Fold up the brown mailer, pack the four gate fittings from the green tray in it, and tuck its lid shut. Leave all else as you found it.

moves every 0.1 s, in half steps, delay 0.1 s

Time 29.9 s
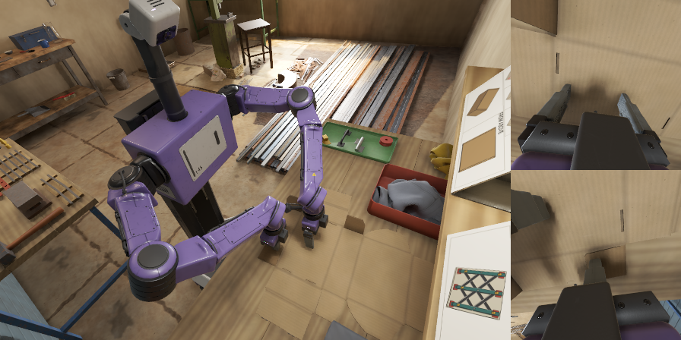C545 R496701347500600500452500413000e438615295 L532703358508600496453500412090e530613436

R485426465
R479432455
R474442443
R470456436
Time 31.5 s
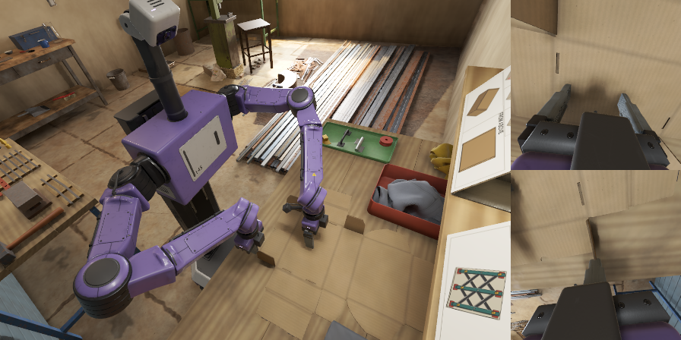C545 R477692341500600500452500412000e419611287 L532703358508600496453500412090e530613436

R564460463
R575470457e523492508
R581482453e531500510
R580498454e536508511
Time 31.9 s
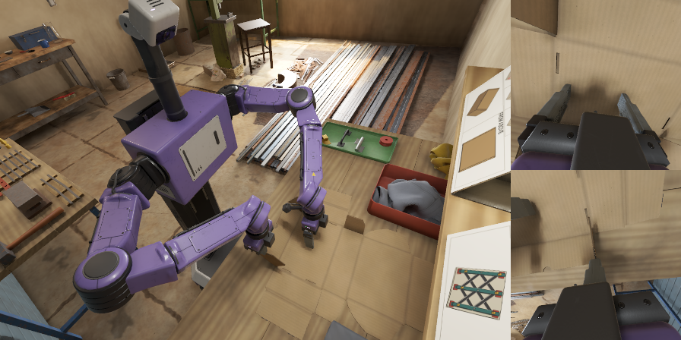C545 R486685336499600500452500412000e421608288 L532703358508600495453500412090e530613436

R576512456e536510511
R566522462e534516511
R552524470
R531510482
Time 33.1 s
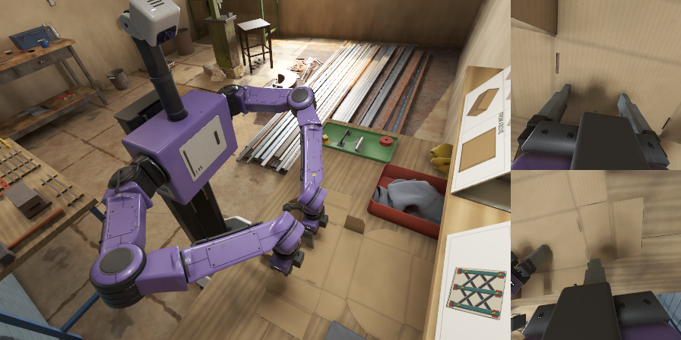C545 R505680316500600500452500413000e427608290 L532703358508600496453500412090e530613436

R563550401
R566560407
R566564409e553548525
R561562417
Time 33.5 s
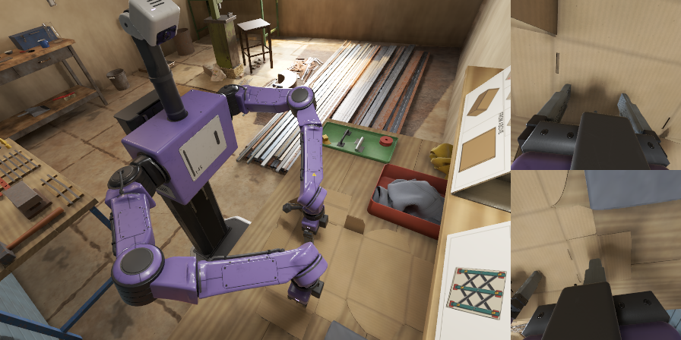C545 R515687301499600501452500412000e433613293 L532703358508600496453500412090e530613436

R555554427
R542542444
R531530461
R519520477
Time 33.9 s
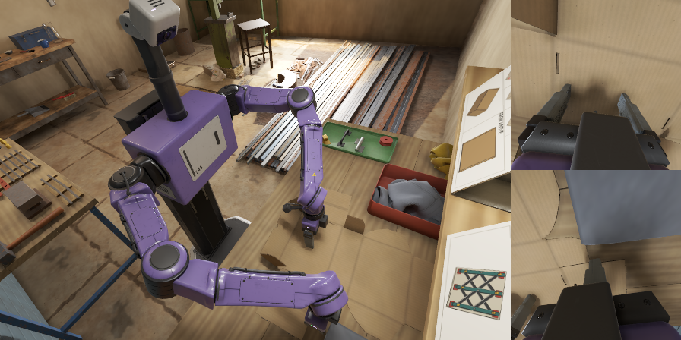C545 R523695289499600501452500413000e442620298 L532703358508600496453500412090e530613436

R514512488
hold
hold
hold
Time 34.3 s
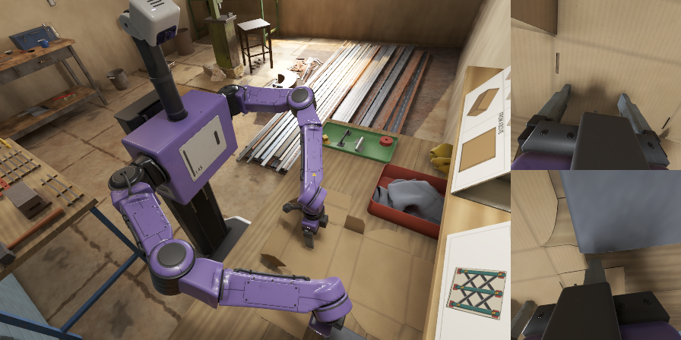C545 R524697288500600500452500412000e445622299 L532703358508600496453500412090e530613436

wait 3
R503506498
hold
hold
R503524501
R505542504
R505548504
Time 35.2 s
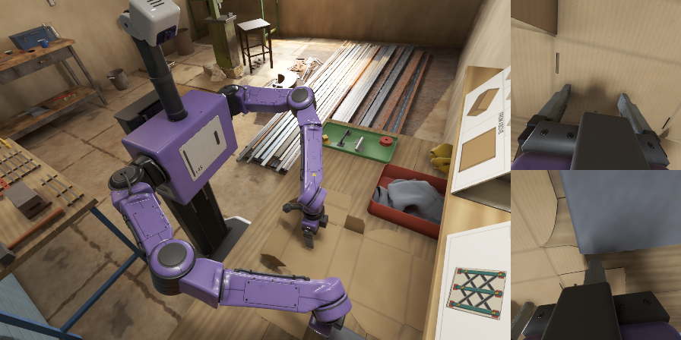C545 R525697288500600500452500412000e445622300 L532703358508600496453500412090e530613436

R507540505
R506526503
R507520505
R506514503
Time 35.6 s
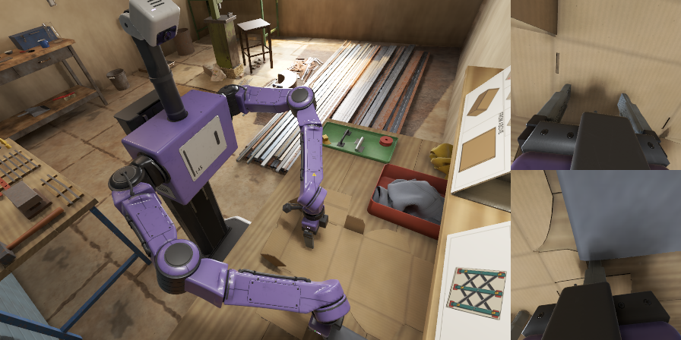C545 R525704289500600500452500412000e446625301 L532703358508600496453500412090e530613436

R507510505
R508510507
R509508508
R509504508
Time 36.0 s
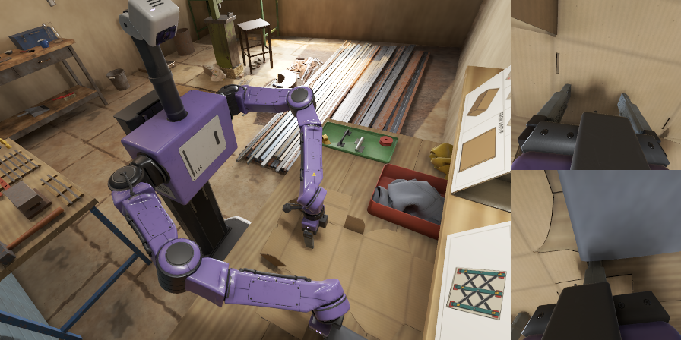C545 R525704289500600499452499412000e447625301 L532703358508600496453500412090e530613436

R509496508e495504499
R508482507e495498496
R508468507e497488495
R512458514
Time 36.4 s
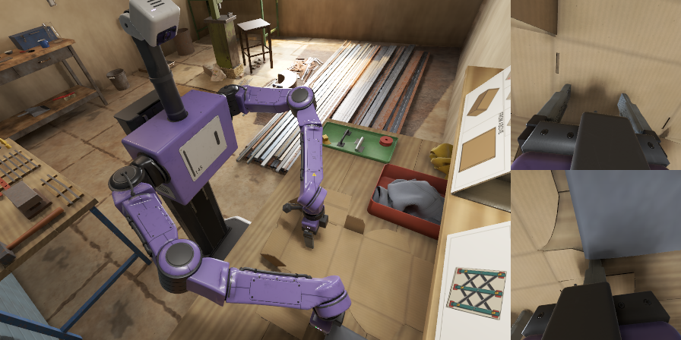C545 R526703291500600499452499412000e447625301 L532703358508600496453500412090e530613436

R517452522
R523448533
R531448547
R540458562
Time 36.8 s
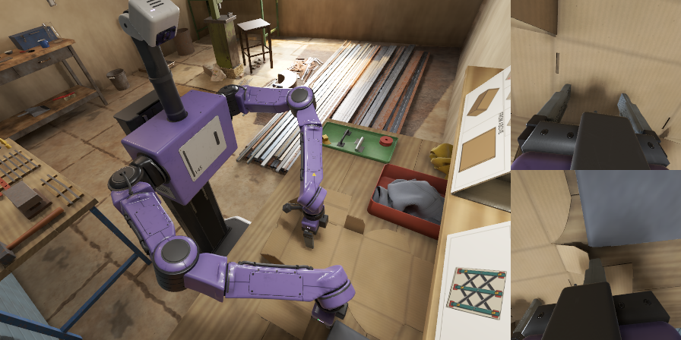C545 R527695293499600499451499413000e447621301 L532703358508600496453500412090e530613436

R548470576
R554490589e539498535
R557508592e545508546
R554524586e543520551
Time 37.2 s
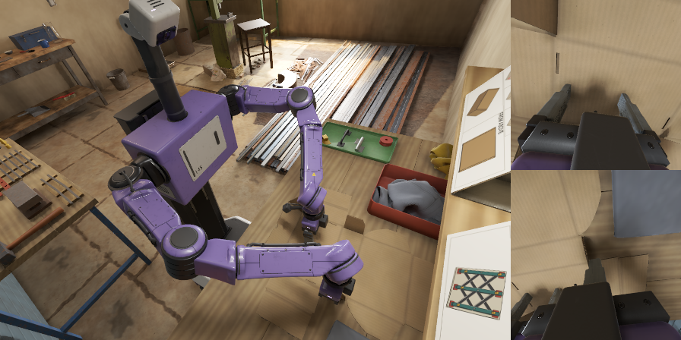C545 R534689306500600500452499412000e452618306 L532703358508600496453500412090e530613436

R549542581 L499532503
R540558565
R532566548
R521564529
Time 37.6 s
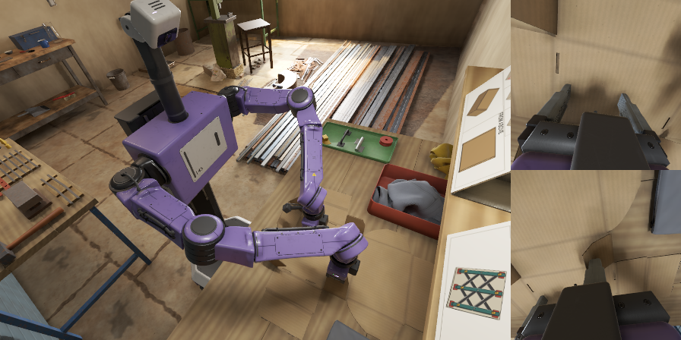C545 R541693317500600500452500413000e459622314 L532703358508600496453500412090e530613436

R513554515
R508536507
R505522501
R504516500
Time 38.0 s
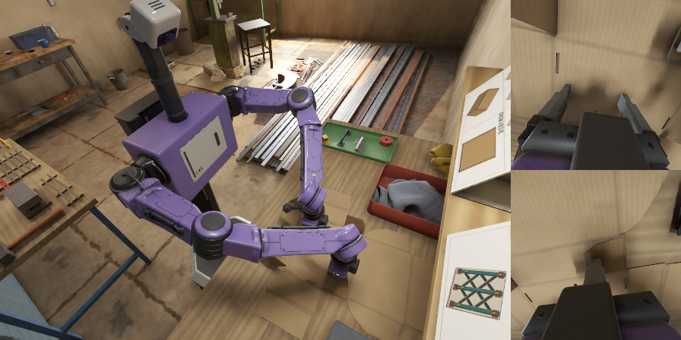C545 R543701321500600500452500413000e462626319 L532703358508600496453500412090e530613436

R503510498
R501486495
R497460488
R492436477e478466466
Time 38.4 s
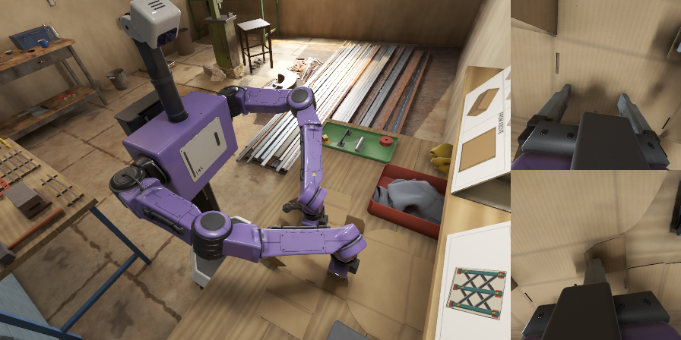C545 R543701321500600500452500412000e462626319 L532703358508600496453500412090e530613436

R485426465
R478434453
R474444443
R470458436
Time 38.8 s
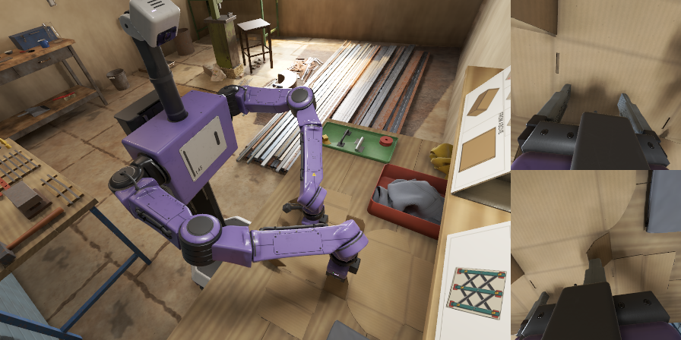C545 R540690317500600500452500412000e458620313 L532703358508600496453500412090e530613436

R476466433500500500500
R514480436494500490500
R558496444488500479500
R583522457484500472500e523524524
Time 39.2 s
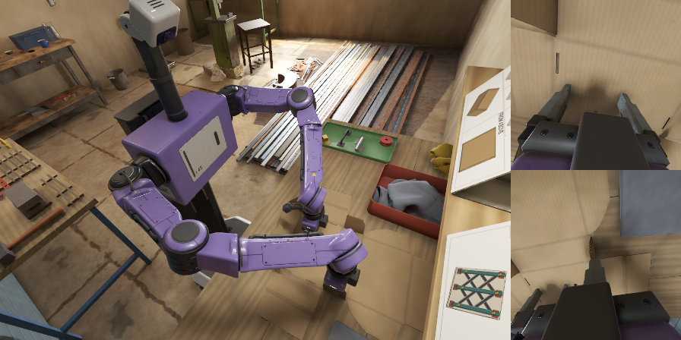C545 R537683307502600499452500412000e453615307 L532703358508600496453500412090e530613436

R581546468482500469500
R555564480484500472500
R528564493488500475500
R505544504
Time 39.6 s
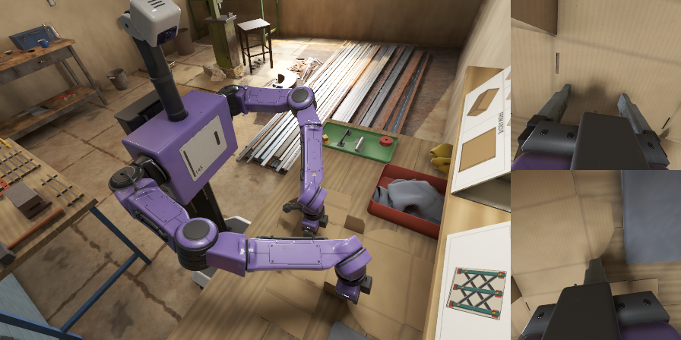C545 R549689301519598489452500413000e457619311 L532703358508600496453500412090e530613436

R488516511
R475486517
R465468520e460466463
R451462528e453468458
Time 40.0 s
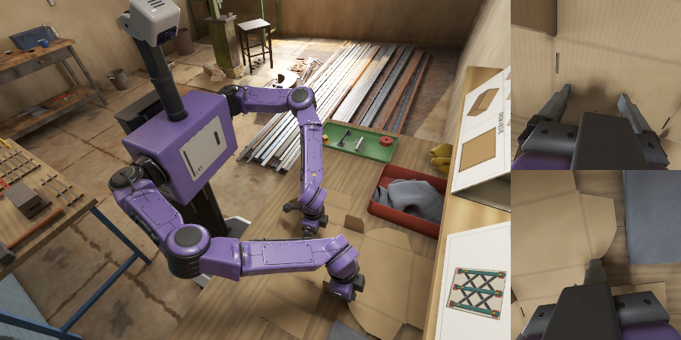C545 R547690303525596487452500413000e453619307 L532703358508600496453500412090e530613436

R443464533
R434476538
R522514485500500500500 L505502497
hold
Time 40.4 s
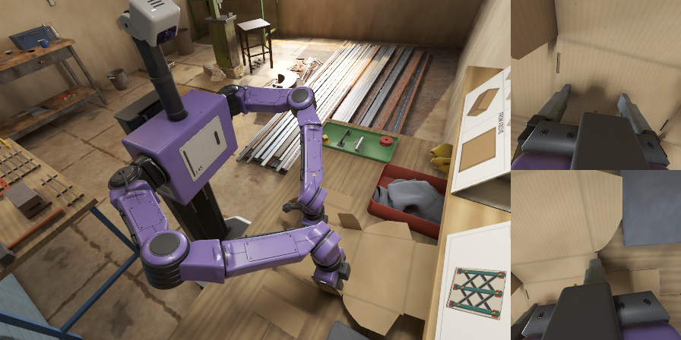C545 R538684308526596486452500412000e445613300 L531703358507600496452500412090e530613436

hold
R517510493
hold
hold
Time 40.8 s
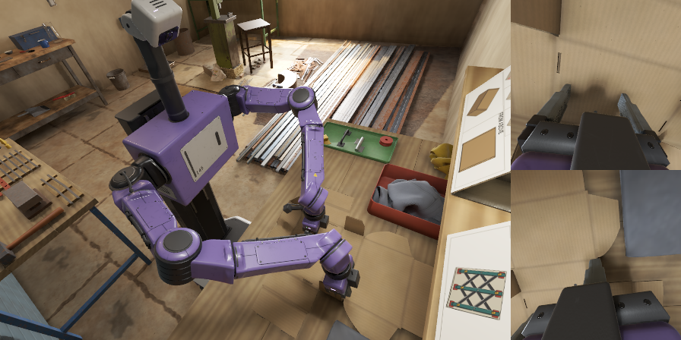C545 R544688304525596487452501413000e449615303 L532703358507600496453500412090e530612436

hold
R513508490499506503500 L500506500
R523514480499510503500 L500508500
R524528474499510503500 L500512500
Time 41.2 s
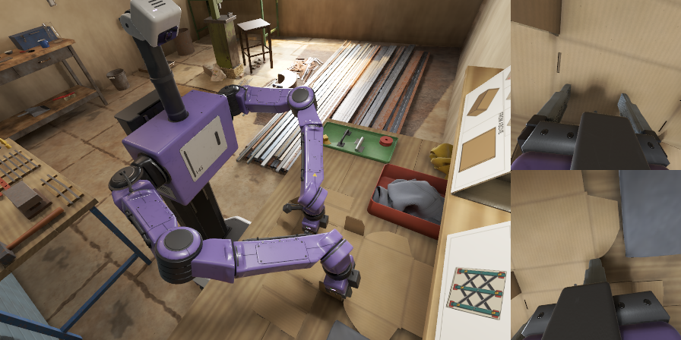C545 R545688303525596486450500413000e449615303 L532703358508600496453500412090e530612436

R516542472 L500516500
R507550480 L501520502
R501544490e502530503 L501522502
R491524501e492516491 L501524502
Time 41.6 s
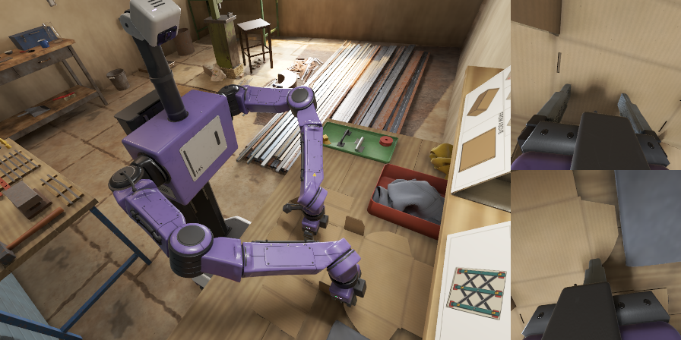C545 R547694300523596485447500415000e454619307 L532703358508600496453500412090e530612436

R484498509e482496480
R474474515e472476472
R468460521e467462471 Le501510497
R465454523
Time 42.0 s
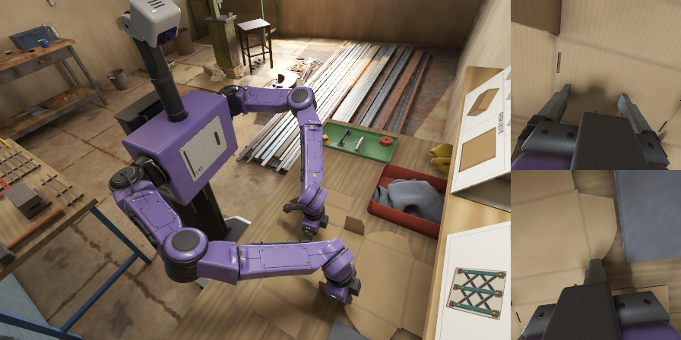C545 R545694301524596485447500415000e451619305 L532703358508600496453500412090e530613436

R461456525
R456464528
R449472532
R444482535e457474474
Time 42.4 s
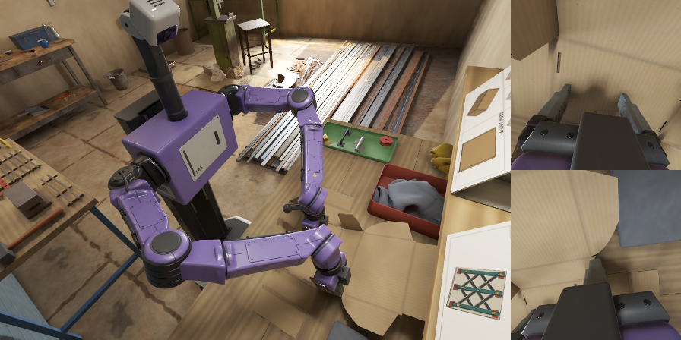C545 R539686305525596484447500415000e445612300 L532703358507600496453500412090e530612436

R439492538e457484474
R437506539
R439516538
R446526534
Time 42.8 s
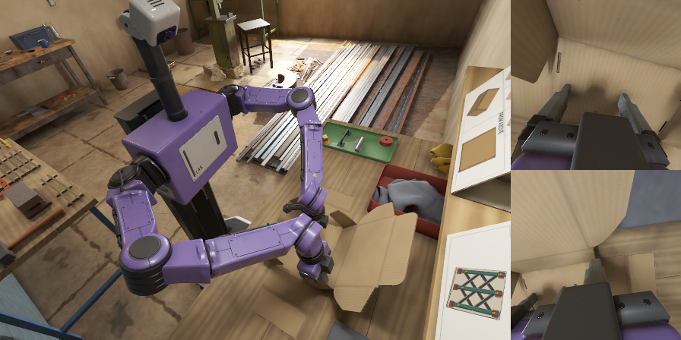C545 R528682311525596484447500415000e438608296 L532703358508600496453500412090e530613436

R456530528
R468530521
R477526516
R483524510
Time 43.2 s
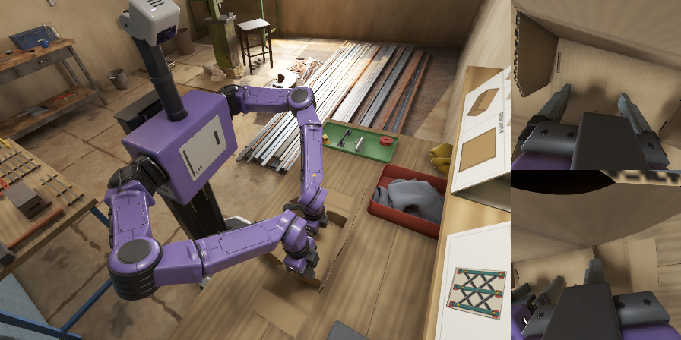C545 R520685316524596485447500415000e434607294 L532703358508600496453500412090e530613436

R486522508
R488520507
R488522507
R488526507
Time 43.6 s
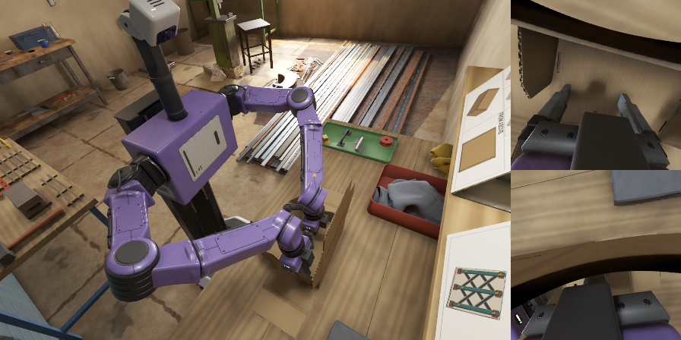C545 R518687318524596484447500415000e433607293 L532703358508600496453500412090e530613436

R490528506
hold
R494526501
Re502514499
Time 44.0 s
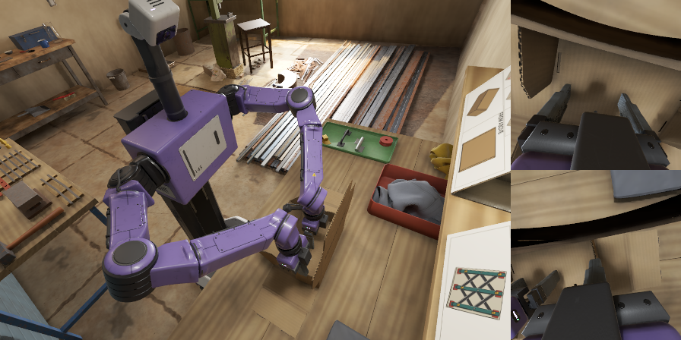C545 R516687319525595484447500415000e432607293 L532703358508600496453500412090e530613436

hold
hold
hold
L501508502
L499490503501506502500
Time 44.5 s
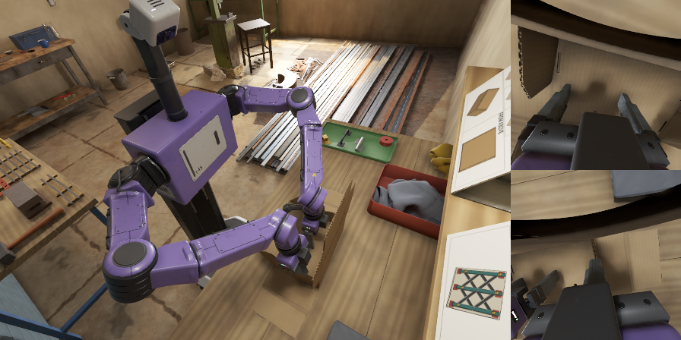C545 R516688319525595484447500415000e432608292 L532703358508600496453500412090e530613436

R497524499 L492462514505540504500e509486527
L484434525506580506492e514482540
L480418534508610507500e517482553
L477418541508622507493e515482554
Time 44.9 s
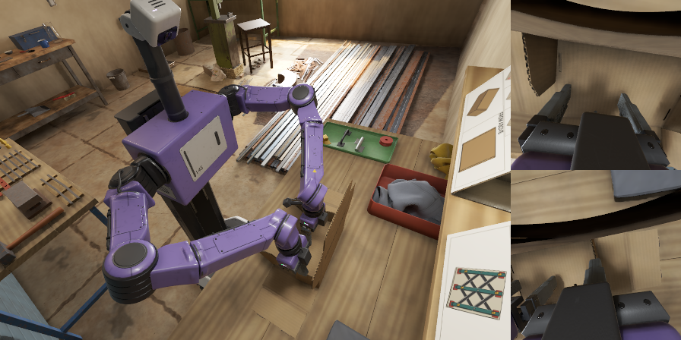C545 R516688319525596484447500415000e432608292 L531698360506600496438500422082e531611439

L477426552508626507500e514486561
L478436561507628505497e514492568
L479448572505630501500e514498580
L481462580503626501500e511506584
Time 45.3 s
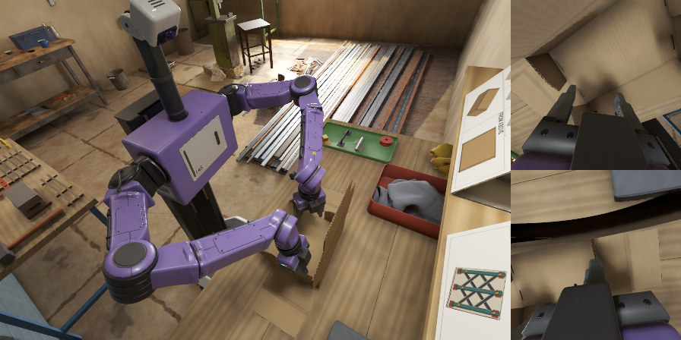C545 R516688319525596484447500415000e432608292 L527686368501600498402500480072e534608449

L491496584503608501500e509520585
L504528579503586501500e506534579
L517534550503554501500
L531520514501528502496
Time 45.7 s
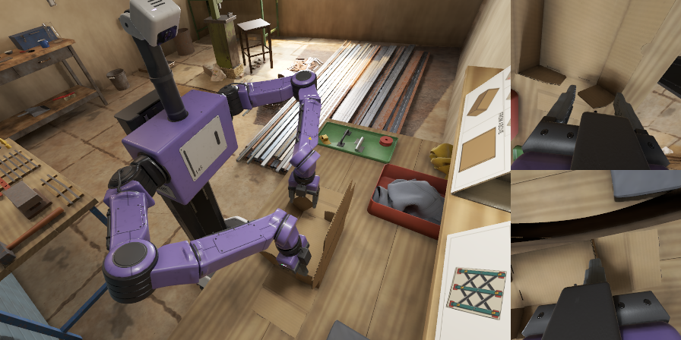C545 R516688319525596484447500415000e432608292 L524683381500600499410500543072e535611463

L544502484
L552494470500502500492
L560498463
L563506461e501514465
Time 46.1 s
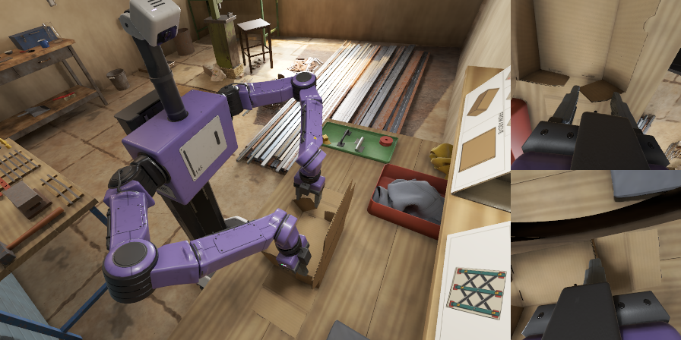C545 R516688319525595484447500415000e432608292 L530684382499600499415500553060e536613464

L558514464
L549520469
L537522476
L527522482
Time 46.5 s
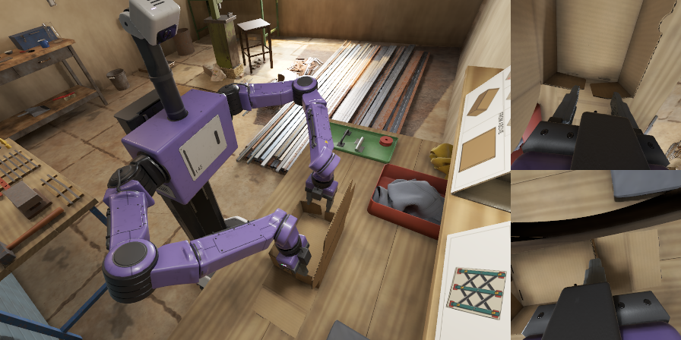C545 R516688319525595484447500415000e432607292 L538685377499600500415499553060e536615459

L516524488
R497522499 L508526493
R497508499 L506526494
R496494493e495500499
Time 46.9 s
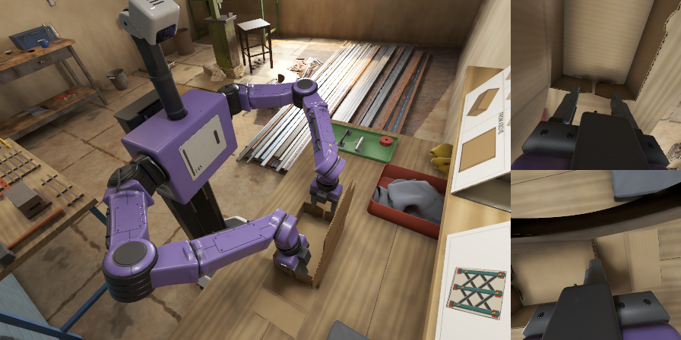C545 R516688319525595484447500415000e432607292 L542687375499600499415500553060e535616457

R484478468505500509500e473496490 L505526497
R468468440509500511500e450494480 L505526497
R441482425512500516500e430498474
R418504425514500520500e420508472
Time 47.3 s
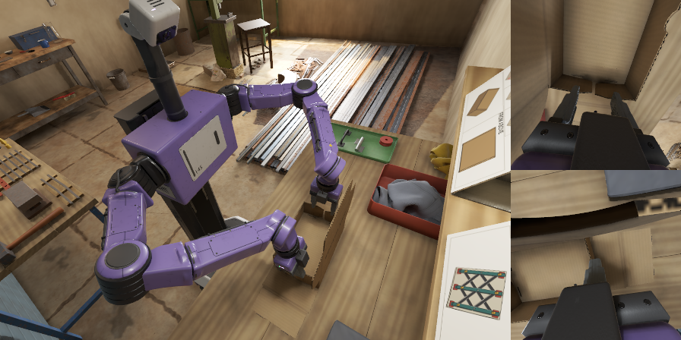C545 R514685317523596485447499415000e428607291 L542687375499600500415499553060e535616457

R404524429513500523500e416516474
R400534431513500523500e416520479
R400544431512500521500e419520484
R404550433511500519500e421524488
